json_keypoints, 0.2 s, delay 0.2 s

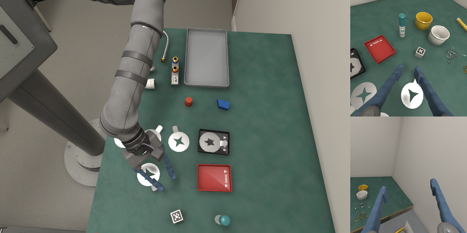R 395 -538 440, 98 -17 -7, -13 -90 41, 124. L 644 -38 65, 61 -20 -77, -33 -95 -1, 33. Camera 714 -104 716, -21 37 -91, 87 49 0
{"right": {"points": [277.6, -517.5, 448.4, 404.8, -473.1, 410.8, 386.1, -603.4, 469.3]}, "left": {"points": [570.4, -13.7, 156.9, 635.0, -62.6, 64.5, 652.1, -12.9, 65.2]}}

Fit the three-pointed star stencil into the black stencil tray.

{"right": {"points": [277.6, -517.4, 448.5, 404.9, -472.9, 410.9, 386.2, -603.2, 469.4]}, "left": {"points": [559.7, -31.6, 128.3, 609.9, -94.4, 35.4, 638.0, -50.0, 35.4]}}
